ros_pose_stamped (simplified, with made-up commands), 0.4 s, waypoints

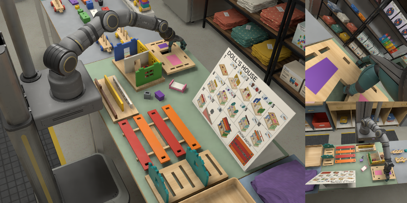R 682 174 33, 0 0 -100, 100 -2 0, 58, tips 13 3 105, 20 73 105, 6 74 106. Base. Camera -88 -1098 1103, 32 64 -70, 90 -44 0
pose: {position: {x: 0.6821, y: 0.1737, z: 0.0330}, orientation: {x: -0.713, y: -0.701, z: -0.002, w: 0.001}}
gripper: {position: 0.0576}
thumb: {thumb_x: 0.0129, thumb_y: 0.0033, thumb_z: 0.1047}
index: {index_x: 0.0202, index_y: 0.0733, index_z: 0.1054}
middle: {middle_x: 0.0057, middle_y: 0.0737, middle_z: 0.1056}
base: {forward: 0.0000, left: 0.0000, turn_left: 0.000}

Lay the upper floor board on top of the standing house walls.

pose: {position: {x: 0.6818, y: 0.1736, z: 0.0410}, orientation: {x: -0.713, y: -0.701, z: -0.002, w: 0.001}}
gripper: {position: 0.0393}
thumb: {thumb_x: 0.0148, thumb_y: 0.0370, thumb_z: 0.0986}
index: {index_x: 0.0190, index_y: 0.0560, index_z: 0.1033}
middle: {middle_x: 0.0046, middle_y: 0.0559, middle_z: 0.1020}
base: {forward: 0.0000, left: -0.0002, turn_left: 0.000}
